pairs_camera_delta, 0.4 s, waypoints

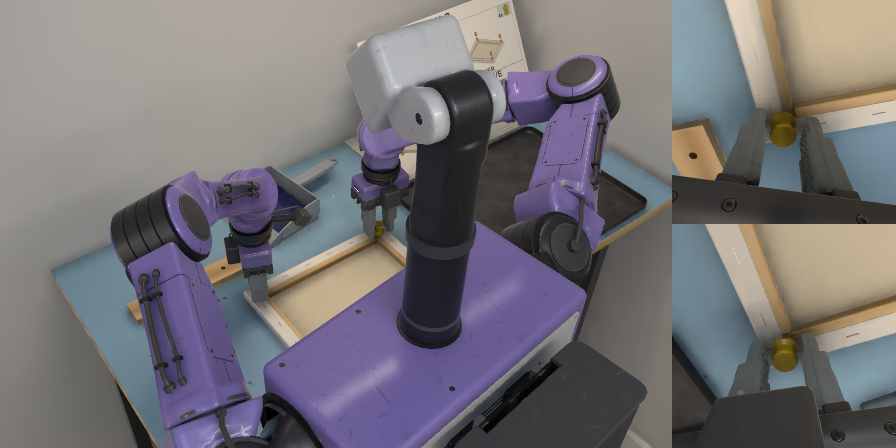R 80 3 1430, 1 74 67, -89 31 -34, 31. L -136 109 1316, 1 74 67, 23 65 -72, 31. Base. Camera 1005, -1 -74 -68

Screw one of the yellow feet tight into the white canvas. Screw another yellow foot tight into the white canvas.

R: position x=+0 y=+0 z=+0 rotation rx=+0.0 ry=+0.9 rz=+0.8 grip=-31 | L: position x=+0 y=+0 z=+0 rotation rx=+0.0 ry=+0.9 rz=+0.8 grip=-31
